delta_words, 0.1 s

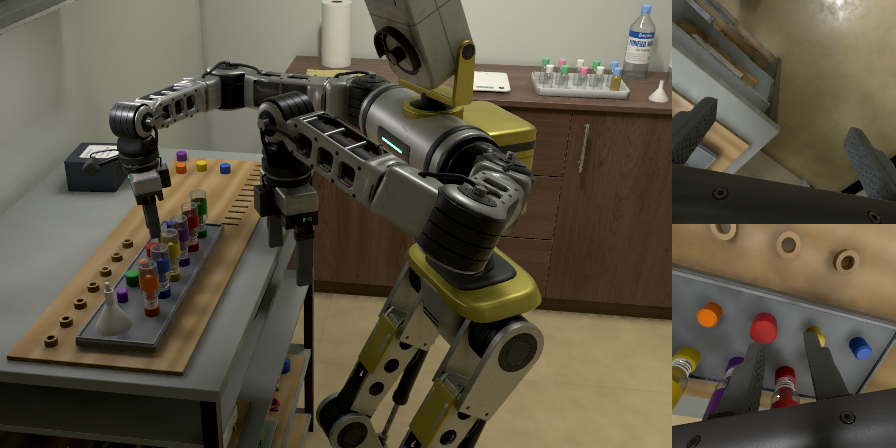R -330 659 1306, 8 100 3, -35 0 94, 34. L -61 547 990, 0 100 0, 39 0 -92, 110. Base. Camera 1607, 0 45 90, 100 -1 0

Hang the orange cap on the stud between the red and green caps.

R left 4 away 47 cw 6 L right 0 B500500500
